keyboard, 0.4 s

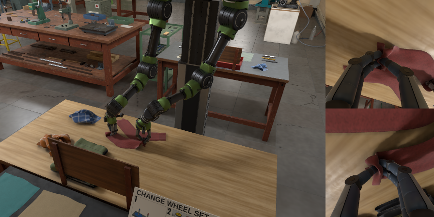R -296 1013 1309, 1 100 -2, 59 -2 -81, 0, tips 0 -9 146, 12 5 147, -12 6 147. L -82 969 1188, 3 100 0, -100 3 2, 0, tips 0 7 146, 12 -4 147, -12 -3 147. Base. Camera 1832, 2 53 85, 100 -3 0

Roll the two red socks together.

R> a1 r1 w1
